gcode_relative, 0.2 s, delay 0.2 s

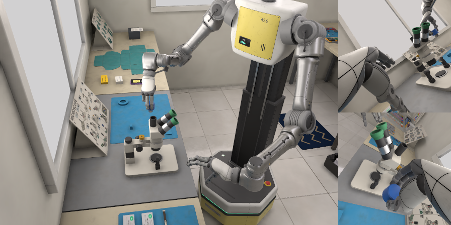R 556 -290 998, 1 -1 -100, 77 63 0, 34, tips 14 25 134, 26 75 135, 7 75 135, -11 46 60. L 672 156 927, 30 -68 -67, -27 61 -74, 104, tips 9 10 133, 25 -112 135, 6 -113 135, -11 -113 131. Base. Camera 1396 696 1891, -57 -57 -59, -71 70 1

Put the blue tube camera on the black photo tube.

T1 G91 G1 X22.8 Y30.6 Z27.7 A0.0 B-0.4 C1.3 S19.5
T2 G91 G1 X0.2 Y0.3 Z-0.2
